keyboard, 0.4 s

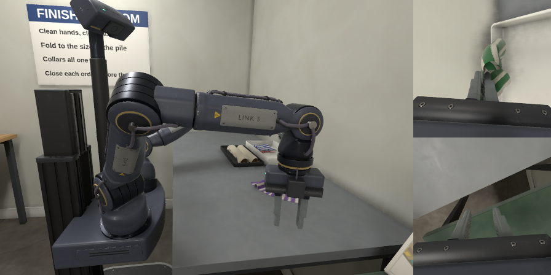R 186 287 437, 0 100 0, 98 0 -20, 38. L 445 267 1198, 76 65 -3, -65 76 3, 4. Base. Camera 401, 0 22 97, 100 -1 0

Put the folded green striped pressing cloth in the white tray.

L> d1 f18 w1 k1 e3
